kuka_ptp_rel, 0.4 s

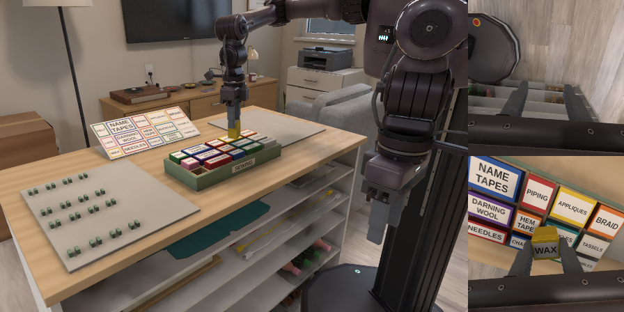R joints 80 70 -91 109 -81 -6 -11, 414 -330 141, -1 0 -100, -65 -76 0, 36. L joints 106 69 -117 120 -77 -1 74, 389 297 168, 0 0 -100, 91 41 0, 51. Torso joints 771. Base. Camera 737 601 467, -30 -86 -41, -94 33 0

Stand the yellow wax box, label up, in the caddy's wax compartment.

R: PTP_REL {A1 14.49, A2 -23.02, A3 -17.79, A4 -16.94, A5 7.05, A6 9.67, A7 21.84}
R: GRIP(33.1)
L: PTP_REL {A1 2.32, A2 -0.12, A3 -1.97, A4 0.52, A5 0.25, A6 0.67, A7 0.40}
SET_torso({t1 -3.2})
